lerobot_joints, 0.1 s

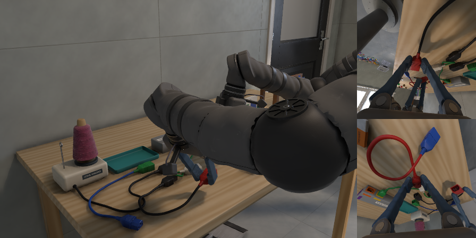R joints 41 16 -46 97 84 -123 56, 548 -46 832, 18 17 -97, -62 79 3, 23. L joints 62 41 -74 86 123 -87 -37, 530 134 827, -15 -49 -86, 98 -19 -6, 26. Camera 291 784 1218, 41 -85 -32, -90 -43 -2
{"right_j1.pos": 41.5, "right_j2.pos": 16.5, "right_j3.pos": -46.0, "right_j4.pos": 97.4, "right_j5.pos": 83.7, "right_j6.pos": -123.1, "right_j7.pos": 56.1, "right_grip.pos": 19, "left_j1.pos": 61.5, "left_j2.pos": 40.8, "left_j3.pos": -74.1, "left_j4.pos": 85.6, "left_j5.pos": 123.0, "left_j6.pos": -86.7, "left_j7.pos": -37.3, "left_grip.pos": 21}

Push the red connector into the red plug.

{"right_j1.pos": 41.7, "right_j2.pos": 15.6, "right_j3.pos": -45.7, "right_j4.pos": 96.1, "right_j5.pos": 86.3, "right_j6.pos": -120.9, "right_j7.pos": 44.0, "right_grip.pos": 0, "left_j1.pos": 61.0, "left_j2.pos": 41.6, "left_j3.pos": -73.8, "left_j4.pos": 86.0, "left_j5.pos": 122.0, "left_j6.pos": -85.0, "left_j7.pos": -36.2, "left_grip.pos": 0}
